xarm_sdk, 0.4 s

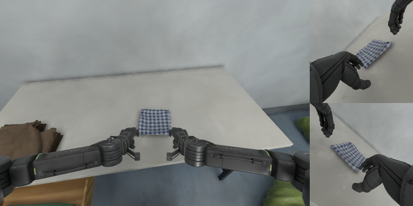R 458 -82 872, 19 11 -98, 96 17 21, 42, tips 12 12 105, 18 67 105, 3 67 105, -11 67 103, -23 69 92. L 458 92 872, 19 -11 -98, -96 17 -21, 42, tips 13 -12 104, 18 -67 105, 3 -67 105, -11 -67 102, -23 -69 92. Base. Head 0 46. Camera 134 0 1453, 70 0 -72, 0 -100 0
right.set_servo_cartesian([458.0, -82.3, 871.7, 167.9, -4.0, 100.7])
right.set_gripper_position(446)
right.move_thumb(12.5, 11.8, 104.5)
right.move_index(17.8, 66.6, 105.4)
right.move_middle(3.2, 66.8, 105.4)
right.move_ring(-10.6, 67.1, 102.6)
right.move_little(-23.2, 68.8, 91.9)
left.set_servo_cartesian([457.7, 91.6, 871.6, -168.0, -4.5, -100.9])
left.set_gripper_position(447)
left.move_thumb(13.0, -11.8, 104.3)
left.move_index(18.1, -66.7, 105.5)
left.move_middle(3.2, -66.9, 105.3)
left.move_ring(-10.9, -67.1, 102.3)
left.move_little(-22.5, -68.9, 92.0)
base.move(0.0, 0.0, 0.0)
head.move(0.0, 45.7)

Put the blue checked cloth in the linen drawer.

right.set_servo_cartesian([500.6, -60.9, 859.3, 169.9, -3.7, 106.1])
right.set_gripper_position(431)
right.move_thumb(12.4, 12.0, 104.6)
right.move_index(17.9, 66.3, 105.4)
right.move_middle(3.2, 66.6, 105.4)
right.move_ring(-10.6, 66.5, 102.6)
right.move_little(-23.2, 68.3, 91.9)
left.set_servo_cartesian([499.8, 78.0, 859.8, -169.7, -3.8, -106.8])
left.set_gripper_position(422)
left.move_thumb(13.0, -14.5, 104.3)
left.move_index(18.1, -64.7, 105.5)
left.move_middle(3.2, -65.8, 105.3)
left.move_ring(-10.9, -66.5, 102.3)
left.move_little(-23.5, -67.9, 92.0)
base.move(-0.1, 0.0, 0.0)
